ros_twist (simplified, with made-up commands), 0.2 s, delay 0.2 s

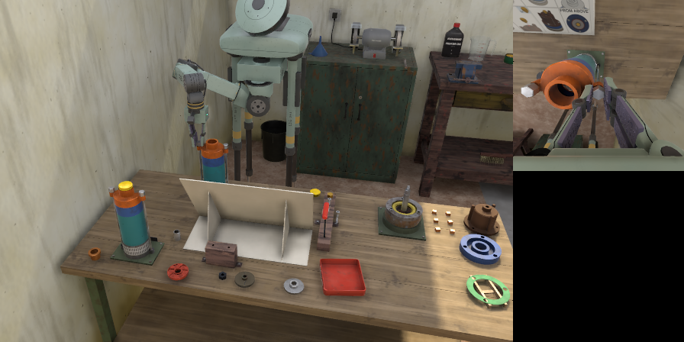R 633 -158 286, 0 0 -100, 4 -100 0, 17. Base. Camera 2137 406 1142, -83 -18 -53, -21 98 0

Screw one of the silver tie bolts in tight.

twist: {linear: {x: -0.001, y: -0.006, z: 0.000}, angular: {x: 0.00, y: 0.00, z: -1.95}}
gripper: {position: 0.008}
cmd_vel: {linear: {x: 0.000, y: 0.000}, angular: {z: 0.00}}
